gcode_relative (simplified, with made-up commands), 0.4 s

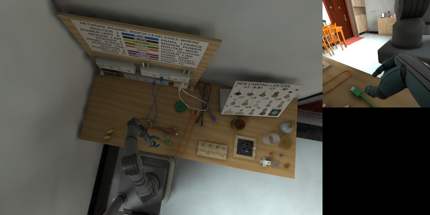R 335 -12 88, 13 -76 -64, -99 -17 0, 14, tips 13 21 104, 13 58 105, 6 36 62. Base. Camera 321 -19 1356, 19 2 -98, 18 -98 1

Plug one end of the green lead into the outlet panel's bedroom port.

G91 G1 X-0.1 Y-0.8 Z-0.2 A0.0 B0.0 C-0.5 S13.8
